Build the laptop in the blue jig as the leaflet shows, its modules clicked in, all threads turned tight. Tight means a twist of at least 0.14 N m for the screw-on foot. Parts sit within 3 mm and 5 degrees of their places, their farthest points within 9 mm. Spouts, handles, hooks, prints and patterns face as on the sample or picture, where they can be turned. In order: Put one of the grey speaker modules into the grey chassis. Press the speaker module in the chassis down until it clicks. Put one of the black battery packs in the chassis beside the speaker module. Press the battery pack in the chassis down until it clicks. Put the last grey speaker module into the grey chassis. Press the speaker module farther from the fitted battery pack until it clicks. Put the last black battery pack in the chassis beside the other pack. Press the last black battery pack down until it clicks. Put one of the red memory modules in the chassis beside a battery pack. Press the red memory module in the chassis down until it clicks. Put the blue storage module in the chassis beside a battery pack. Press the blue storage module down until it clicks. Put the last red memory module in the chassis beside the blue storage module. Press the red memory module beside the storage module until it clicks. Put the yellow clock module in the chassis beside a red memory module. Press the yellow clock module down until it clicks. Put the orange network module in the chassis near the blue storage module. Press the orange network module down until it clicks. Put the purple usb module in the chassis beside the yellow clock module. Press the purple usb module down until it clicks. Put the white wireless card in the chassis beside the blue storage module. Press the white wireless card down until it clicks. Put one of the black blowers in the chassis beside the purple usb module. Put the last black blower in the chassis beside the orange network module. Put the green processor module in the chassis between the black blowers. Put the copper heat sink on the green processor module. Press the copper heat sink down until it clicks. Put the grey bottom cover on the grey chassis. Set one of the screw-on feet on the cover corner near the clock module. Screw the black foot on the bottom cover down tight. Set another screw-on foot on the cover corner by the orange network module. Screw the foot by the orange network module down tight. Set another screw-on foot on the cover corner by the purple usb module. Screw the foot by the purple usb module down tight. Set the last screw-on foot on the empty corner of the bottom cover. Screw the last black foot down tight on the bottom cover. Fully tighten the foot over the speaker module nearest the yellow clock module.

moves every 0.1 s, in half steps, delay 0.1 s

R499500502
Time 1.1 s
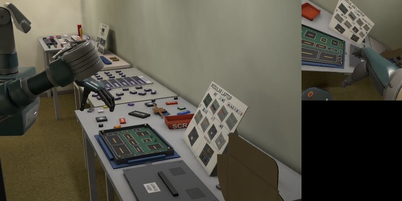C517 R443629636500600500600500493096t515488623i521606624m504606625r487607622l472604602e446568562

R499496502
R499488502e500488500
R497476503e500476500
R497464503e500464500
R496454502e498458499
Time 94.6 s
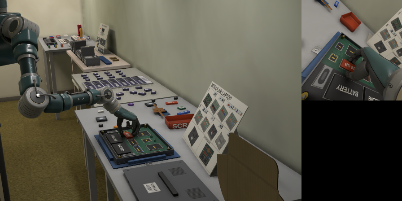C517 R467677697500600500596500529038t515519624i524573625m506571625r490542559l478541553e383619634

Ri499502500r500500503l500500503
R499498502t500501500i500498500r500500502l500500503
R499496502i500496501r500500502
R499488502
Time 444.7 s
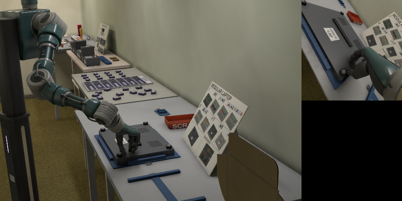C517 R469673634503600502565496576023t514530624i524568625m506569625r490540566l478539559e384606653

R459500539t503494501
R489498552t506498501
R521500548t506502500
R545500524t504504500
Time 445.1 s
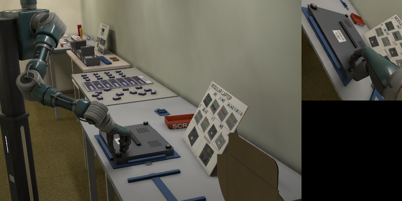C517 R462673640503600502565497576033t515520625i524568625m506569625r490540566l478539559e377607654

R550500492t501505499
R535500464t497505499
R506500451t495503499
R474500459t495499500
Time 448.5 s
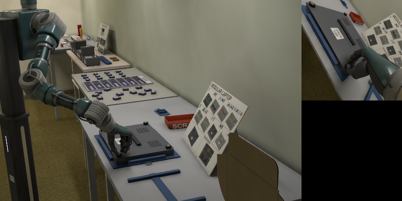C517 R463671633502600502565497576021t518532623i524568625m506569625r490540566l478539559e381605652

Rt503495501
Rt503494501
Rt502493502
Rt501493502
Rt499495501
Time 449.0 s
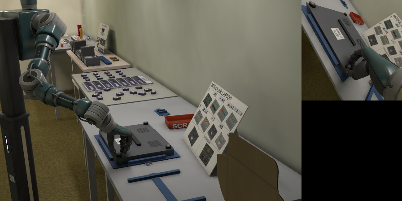C517 R463672633502600502565497576029t520525625i524568625m506569625r490540566l478539559e380606653

Rt496500500
Rt496501499l501500501
hold
hold
hold
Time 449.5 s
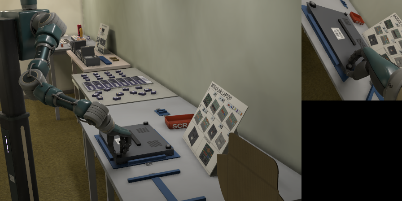C517 R463672633502600502565497576029t516524624i524568625m506569625r490540566l479539560e380606653

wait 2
R499500502t499505500i500495500m500496500
R497500500
R496502502m500496500
Rt500504500i500497500m500496500
Rt501508498i499495499m500496499r500500499l500500499
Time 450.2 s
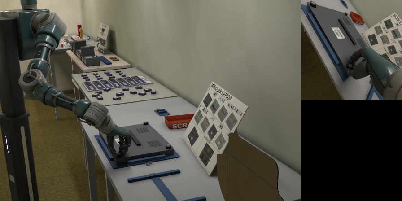C517 R462673633502600502565497576020t515529624i524564625m506565625r490540566l479539560e380606653

R500500503t502521493i498490497m499491496r500500497l500500497
Rt503528488i497486495m499488494
Rt502524490i498488495m499489495r500500497
Rt502518494i498489497m500491497r500500497l501500498
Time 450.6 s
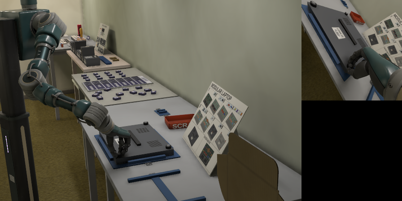C517 R462673633502600502565497576014t515533623i524562625m506563624r490540563l479539557e380606653

Rt502517495r500500497l501501498
Rt502516495i498490497r500500497l501501498
R500498503500510500500t501514495i499492497m500493497r500500497l500500498
R500498503500532500500t501512496i499493498m500495498l500500498
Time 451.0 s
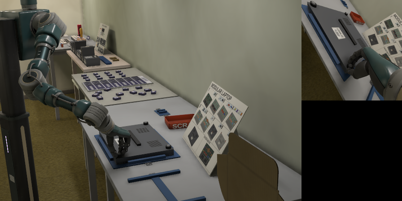C517 R462673633502600502566497575015t515532624i524562625m506562625r491540560l479540554e380606653

R499498502500548500500i499494498r500501497l500500498
R499498502498556499500t502511497l500501498
R499498502498556499500t504514496i498493498m500493497
R499498502500556500500t505516496m500491497r499501499l500501499
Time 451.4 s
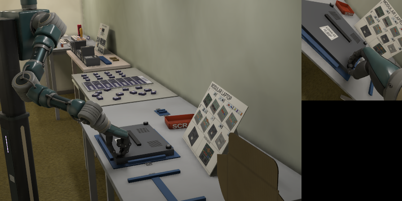C517 R462673633503600501588497547016t512532623i524561625m506564625r491541557l479541552e370609657

R499498502500554500500t506517495i498492498
R499498502500556500500m499490496r499501499l500501499
R499500502499556502500t507514495i499493497m499491496r500502499
R500500503499556502500t508512497i499494498m499493497
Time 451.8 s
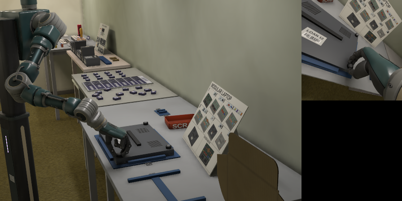C517 R462673633503600500599497511015t511533623i524561625m506564625r490542556l478542551e362610661

R500500503500548500500t508509497i498495498
R499498502500536500500t509510497
R500500500500524500500m500492497
R498500499500520500500t506513496i499494498m500489496
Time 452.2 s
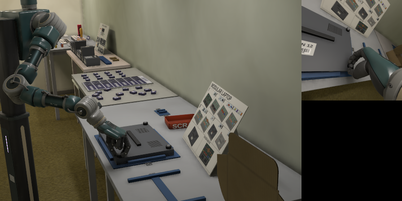C517 R463673634503600500599497485014t516533623i524560625m506565625r490543556l478542551e360614665

R496500499500520500500t503517494i499493497m500487495
R496500499499520502500t502519493i498492497m499486494
R497500500499526502500m499485494
R497500500499540502500
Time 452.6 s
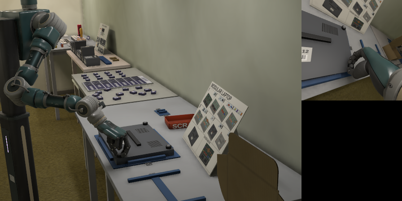C517 R463673634503600499596496471012t516534623i524558624m506565625r490543556l478542551e360617669

R496502499500552503500t503518494i499494498
R493502499500556503500t503517495i499496499
R493502499500550503500t504516495m499486495
R491502498499536502500t503513496i499498500m499488496
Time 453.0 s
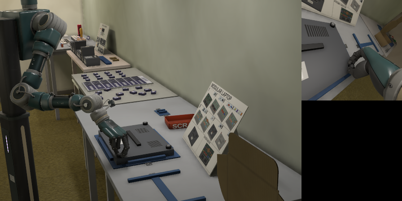C517 R463672634503600498580496440010t516536623i523556624m507567626r490543556l478542551e363627679

R490504497500524503500t501508497i499500500m499488496
R490504497500520503500t499504498i500502500m499490496
R490504497500520503500t498501500i500504501m499491497
R488504498500520503500t498500500i501504501
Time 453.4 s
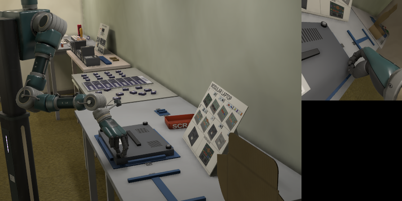C517 R464672634504600498571496429011t517536623i523557624m506567626r490543556l478542551e366630684

R488504498500528503500t499504499i500502501m499487495
R489506501502542504500i500498499
R490506502502552504500t498505498
R490506502502556504500m500490496
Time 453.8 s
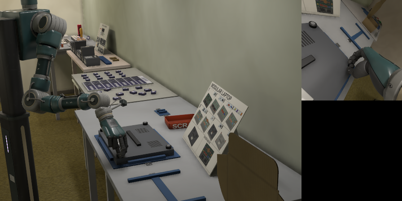C517 R464672633503600497551496414013t516535623i524559624m506567626r490543556l478542551e372635690

R489506504502550504500i499499500m500489496
R489506504502536504500t500509497i499498499m499484493
R487506503502524504500t502512496i499496499m499482492
R486506504502520504500
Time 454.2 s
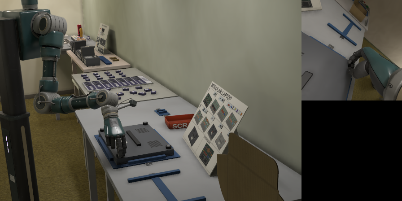C517 R464672633503600497527496404012t514535623i524558624m507568626r490543556l478542551e380638696

R486506504502520504500t503512496m499481492
R486506504502522504500m498484494
R486506504502520504500t503511497
R486506504503520503500t503510497i499499500
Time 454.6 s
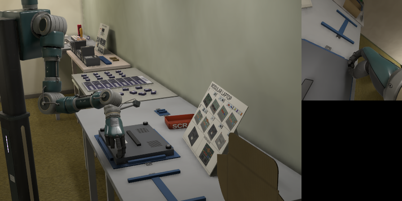C517 R464672633502600496514496401011t514536623i524557624m508568626r490543556l478542551e384639699

R497498500500494500500m498484494
R497498500500488500500
Rm498482492
R494500501t502512497m498481492
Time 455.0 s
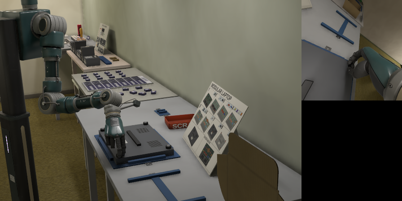C517 R464672633503600495517495402011t515535623i524557624m507567626r490543556l478542551e384639698

hold
Rt502509497m499488495
Rt501504499m500496499
R493498502t500500499i500501500m501501500
R496496502i500502500m500502500
R496494502t500499499i500502500m500502499
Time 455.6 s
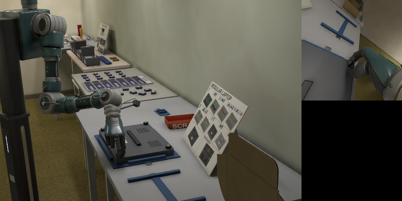C517 R464672633503600496517495402014t515533624i523557624m507567626r490543556l478542551e384639698

R497494500t500498500i500503500m500502499
R497494500t500495500i500506500m500505500r500500501l500500501
Rt500494501i500510501m500503500r500498504l500498504
Rt500494501m499500500r500499503l500499503
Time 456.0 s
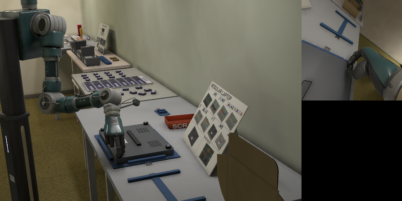C517 R464670633503600496517495401022t515530623i524562624m507571626r490543556l478542551e384639698

Rr500498506l501498505
R499500504r500499505l500500503
Rt500499500m500499500r500500504l500500503
R497502503502500501500t500499500r500500502l500500502
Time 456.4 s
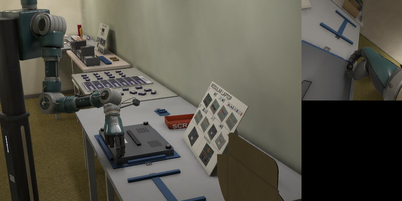C517 R464670633502600496517496402029t515525624i524569625m506570625r490540563l478540556e384639698

R495506503507500503500r500500502
R490508502509482505500
R492504501505442504500r500500502l500500501
R494500498502408501500e412462431
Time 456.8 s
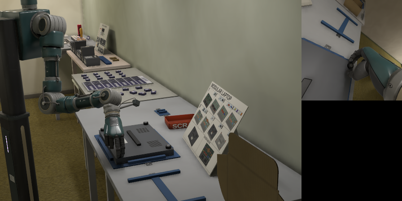C517 R463672633500600500525500403030t515525624i524569625m506570625r490541565l478540558e380638695

R497496497501394498500
R498496499503392497500
R501496498501392496500l501499501
R501494498501392496500
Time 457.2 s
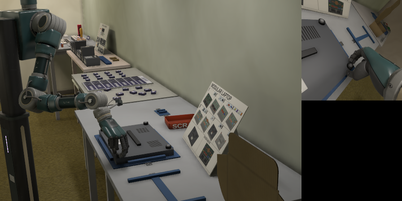C517 R462672633499600500583501444030t515525624i524569625m506570625r490541566l478540559e364625676

R501494498500394497500e494412400
R501496498501396498500
R503498503501396498500e548456441
R502496504503394497500
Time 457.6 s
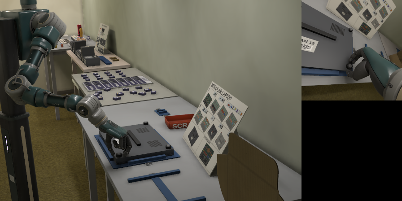C517 R462672633499600500599501514030t515525624i524569625m506570625r490541566l479539560e366610659

R502496504503392497500
R502496504501404498500
R502500504501442498500
R499502504500478500500
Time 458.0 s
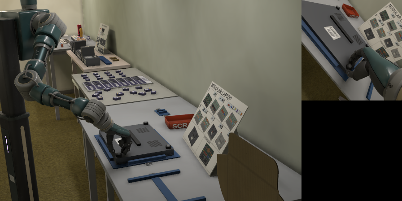C517 R463672633500600500568500573030t515525624i524569625m506570625r490541566l479539560e380606653

hold
hold
hold
hold
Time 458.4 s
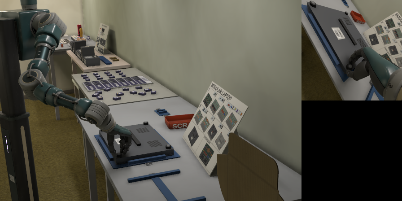C517 R462672633500600500565500576030t515525624i524569625m506570625r490541566l479539560e380606653

hold
R500500503
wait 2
R497500500501500498500t500505500i500495500m500495500
R496502499504500495500
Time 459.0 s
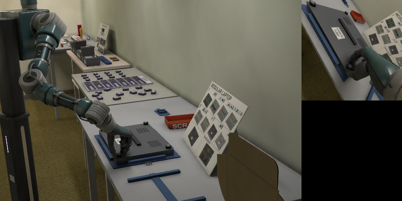C517 R463673633500600500565500576030t515525624i524569625m506569625r490541566l479539560e380606653

Ri500495500m500494500
Rt500504500i500496500m500496500
Rt501509498i500495499m500495498r500500499l500500499
R500500503t502521493i499490496m500490495r500500497l500500498
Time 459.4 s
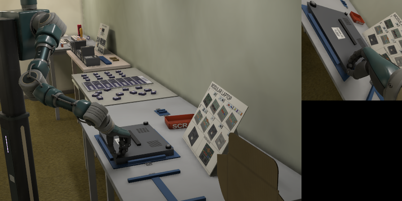C517 R462673633502600502565497576019t515529624i524564626m506564626r490541566l479539560e380607653

Rt503529488i498486495m499486493l501500497
Rt503525490i498488496m499488495r500500497
Ri498487496m499488495r500500497l501501497
Rt502523491m500488495
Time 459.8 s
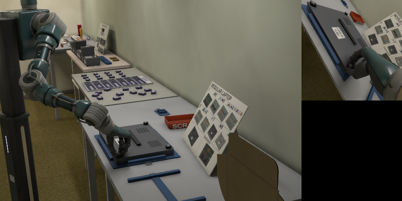C517 R462673633502600502565497576014t515533623i524562625m505562625r490540563l479539557e380607653

Rt502521492i498488496m500489495r500500497l500500498
R502498504500512500500t502518494i498491497m500491497r500500497l500500498
R500498503500532500500t501515495i498492497m500492497l500500498
R500498503500548500500t501514496i498493498m500493498r499501497l500501498
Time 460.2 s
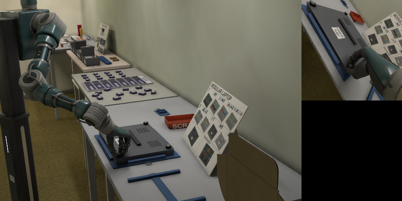C517 R462673633502600502569497572015t515532624i525562625m506562625r491540559l479540554e378607654

R500500503500554500500t502512496i498494498m500494497l500501498
R500500503500556500500t504511497m500494498
R500500500500556500500i498496499r500501498l500501499
R499498502500548500500t507512497i499495499
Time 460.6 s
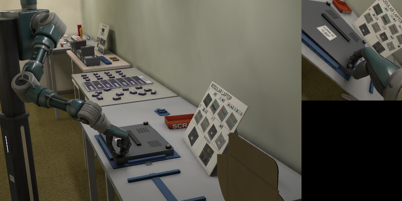C517 R462673633502600502591497542015t511531624i524561625m506563625r490541557l479541552e368610658

R499498502498534499500r500501499l500501499
R500500503497524500500t508512497i498493498r500502499
R499500504499520502500t508510498m500495498
R499500504500518500500t508509498i498495498m500496498
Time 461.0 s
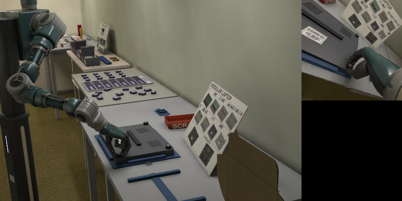C517 R462673633503600500598497521015t511532624i524562625m506562625r490543556l478542551e364611660

R499500504500518500500t509508498m500497498
R500500503500518500500t509507498
R500498503500520500500t509508498m500496499
R499498502500520500500t507512496i498494498m500495498
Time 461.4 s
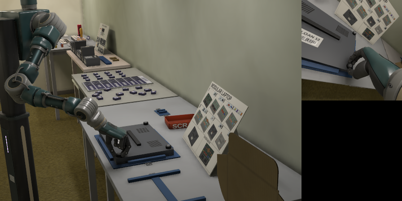C517 R462673633503600501600497509016t514531624i524562625m506562625r490543555l478542551e362612662

R499498502500518500500t506518494i498491497m500492497
R499500502500518500500t506518494
R500500503499520502500t506519494i498490497m499491497
R500500503499528502500m499491496
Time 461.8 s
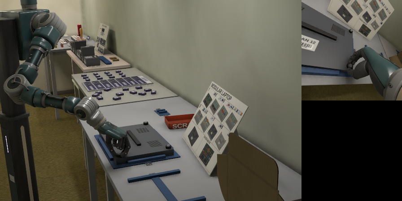C517 R462673633503600501600497496016t514532624i524562625m507563625r490543555l478542551e361613664

R499500502499540502500
R499500502500542500500t507518494
R500500503500490500500e505494491
hold
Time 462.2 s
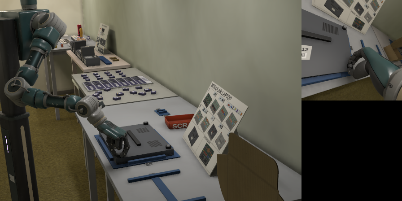C517 R462673634503600500596497473015t512532623i524561625m506563625r490543555l478542551e360617667

Rt510517494i498492497
hold
hold
R500500503500520500500
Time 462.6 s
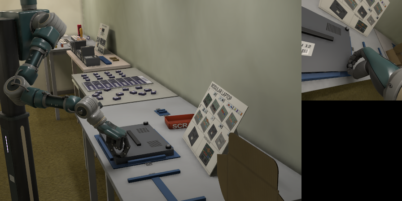C517 R462673633502600500599498486015t515532624i523562625m506562625r490543555l478542551e360615665

R500500503500540500500
R499500504500550500500
R499500504499550502500t507518494i498491497
R499500502499540502500t504519493i499491497m500489496
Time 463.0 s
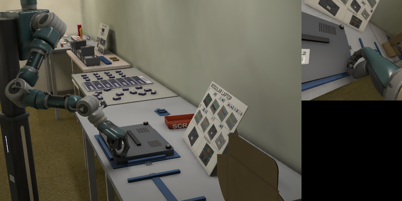C517 R463673634503600500592497462014t518533623i523560624m506564625r490543555l478542551e361622673

R497500500499526502500m500487495
R496500499500518500500t500517494
R494502501500518500500t499516495i498494498
R494502501499518502500t499515495m499487495
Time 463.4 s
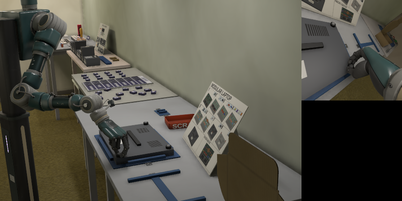C517 R463673634503600500584497446012t519534623i524558624m507564625r490543555l478542551e363626678

R494502501499516502500t499514495i499496498m499490496
R494502501499510502500t500512496i499496499m499490497
Rt500511497i499497499m500491497
R494502498t501510497
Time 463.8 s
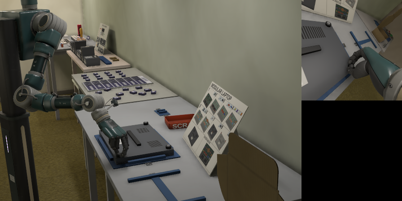C517 R463672634503600499578497438013t517534623i523559624m506566626r490543555l478542551e364628681

Rt500510497i499497499
Rt500509497i499497499
Rt500505499i500499500m499495499
R494500498t500501500i500499500m499500500
R494498498t500499500i500501500m500501500
R496498499t500499500i500501500m500502500
R496496499t500498500i499502500m500502500
R497494500t500497500i499502500m500502500
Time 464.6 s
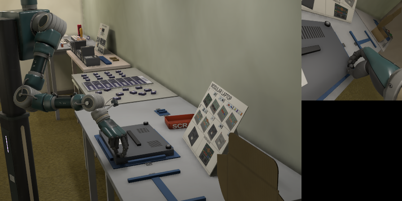C517 R463672634503600499578497438018t517532624i524562625m507568626r490543555l478542551e364628680

R497494500t499493500i499506499m500503499r500498504l500499503
Ri500507499m500501499
Ri500506500r500498507l501498506
Ri500503501r500500504l500499504
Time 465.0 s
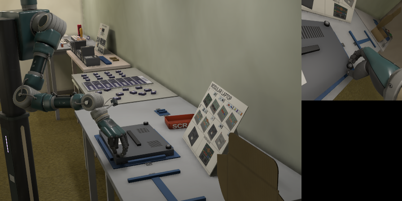C517 R462672633502600499578497438028t516526624i523569624m507570625r490542559l478541553e364628680

Rt499499501i500500501r500500504l500500503
Rl500500502
Rt499499500r500500502
Rr500500502
Rl501500501
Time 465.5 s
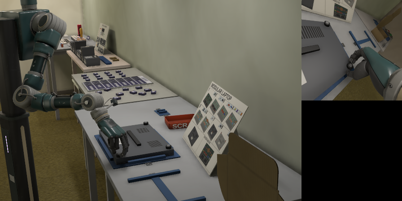C517 R462672633502600499578497438031t515524624i523570626m507570625r490541565l479540558e364628680

Rr500499501
Rr500499501
Rl500499501
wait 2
R502500501503500503500
R503500500503494505500
R503498500502458504500
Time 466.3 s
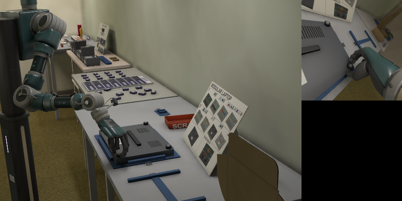C517 R463672633501600500579500439031t515524624i523570626m507570625r490540566l479539559e365627679

R502498501500418500500e478430418
R498496499500400500500
R500496497501398498500e511424416
R502496501501400498500
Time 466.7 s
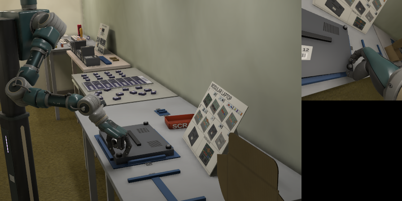C517 R462672633499600500600501495031t515524624i523570626m507570625r490540566l479539559e362612662

R502496504503398497500
R502496504501396498500
R502498504501394498500
R500498503501418498500
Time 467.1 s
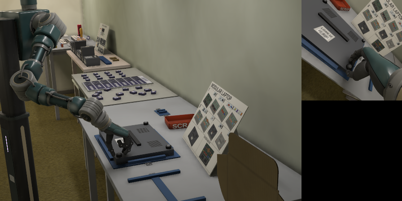C517 R463672633499600500578501562031t515524624i523570626m507570625r490540566l479539559e375606653

R499500502501458498500
R497502500
hold
hold
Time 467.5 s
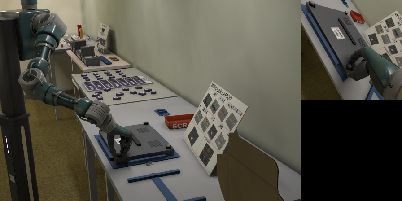C517 R463672633500600501565500576031t515524624i523570626m507570625r490540566l479539559e380605652

hold
R500500503
hold
hold
R497498503
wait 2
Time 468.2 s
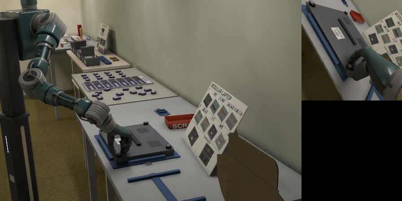C517 R462672633500600501566500575031t515524624i523570626m507570625r490540566l479539559e380605652

R499500502
hold
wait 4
R500500503501498498500t500503500i500496500m500497500
R499500502504498495500t500504500i500495500m500495500
